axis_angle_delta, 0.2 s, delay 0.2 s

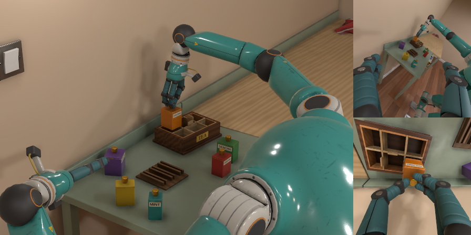R 662 -435 150, 16 3 -99, -7 100 2, 7, tips 0 -13 145, 12 10 146, -12 13 146. L 431 283 300, 37 -89 -27, -81 -45 38, 126, tips 0 75 145, 12 -74 147, -12 -74 147. Base. Camera -337 1046 918, 50 -76 -42, -83 -56 1

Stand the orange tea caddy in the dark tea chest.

right position: 0.0 0.0 -1.2; rotation: 0.21 -0.93 -0.29 0.1; gripper: 0.0; thumb: 0.0 0.7 -0.3; index: 0.0 -0.3 -0.1; middle: 0.0 -0.6 -0.2
left position: 0.0 0.0 0.0
